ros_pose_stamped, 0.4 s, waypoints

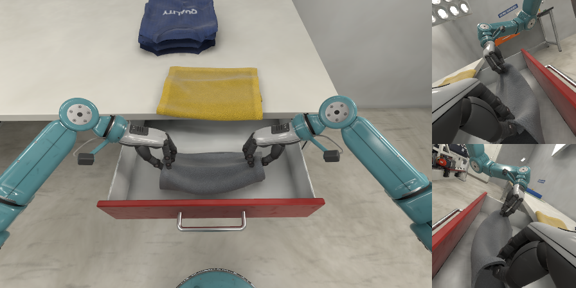R 450 -105 757, -22 23 -95, 25 95 18, 3, tips 14 38 123, 21 56 125, 4 56 125. L 446 133 757, -21 -25 -95, -28 94 -18, 2, tips 15 -35 126, 21 -52 126, 5 -52 126. Base. Head 0 56. Camera 187 0 1239, 56 0 -83, 0 -100 0
right_pose: {position: {x: 0.4503, y: -0.1052, z: 0.7567}, orientation: {x: -0.116, y: -0.980, z: -0.104, w: 0.125}}
right_gripper: {position: 0.0032}
right_thumb: {thumb_x: 0.0145, thumb_y: 0.0379, thumb_z: 0.1231}
right_index: {index_x: 0.0206, index_y: 0.0558, index_z: 0.1249}
right_middle: {middle_x: 0.0041, middle_y: 0.0564, middle_z: 0.1246}
left_pose: {position: {x: 0.4463, y: 0.1326, z: 0.7571}, orientation: {x: 0.127, y: -0.978, z: 0.109, w: 0.123}}
left_gripper: {position: 0.0020}
left_thumb: {thumb_x: 0.0147, thumb_y: -0.0349, thumb_z: 0.1255}
left_index: {index_x: 0.0210, index_y: -0.0518, index_z: 0.1260}
left_middle: {middle_x: 0.0050, middle_y: -0.0519, middle_z: 0.1261}
base: {forward: 0.0000, left: 0.0000, turn_left: 0.000}
head: {pan: 0.001, tilt: 0.979}

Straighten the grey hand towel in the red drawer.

right_pose: {position: {x: 0.4399, y: -0.1053, z: 0.7494}, orientation: {x: -0.118, y: -0.978, z: -0.102, w: 0.140}}
right_gripper: {position: 0.0005}
right_thumb: {thumb_x: 0.0166, thumb_y: 0.0498, thumb_z: 0.1191}
right_index: {index_x: 0.0201, index_y: 0.0459, index_z: 0.1210}
right_middle: {middle_x: 0.0044, middle_y: 0.0529, middle_z: 0.1235}
left_pose: {position: {x: 0.4361, y: 0.1325, z: 0.7499}, orientation: {x: 0.129, y: -0.976, z: 0.108, w: 0.137}}
left_gripper: {position: 0.0000}
left_thumb: {thumb_x: 0.0168, thumb_y: -0.0574, thumb_z: 0.1176}
left_index: {index_x: 0.0196, index_y: -0.0394, index_z: 0.1210}
left_middle: {middle_x: 0.0045, middle_y: -0.0454, middle_z: 0.1227}
base: {forward: 0.0001, left: 0.0001, turn_left: 0.000}
head: {pan: 0.001, tilt: 0.976}
